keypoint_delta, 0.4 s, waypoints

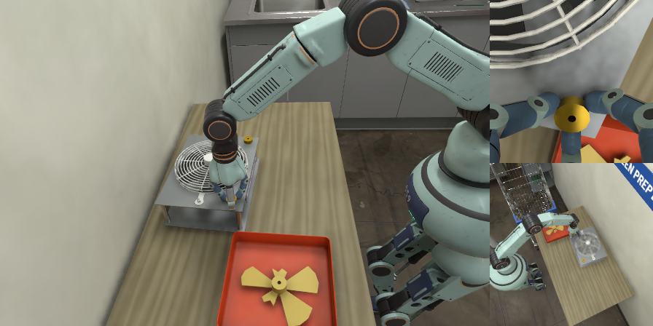R -82 646 599, 0 100 0, 92 0 -39, 26, tips 0 -20 147, 19 11 147, -19 11 147. Base. Camera 1563, -5 65 75, 100 7 0

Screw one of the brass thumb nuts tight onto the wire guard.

R500500500516499493485499507t500507496i490494494m510495495 B500500500
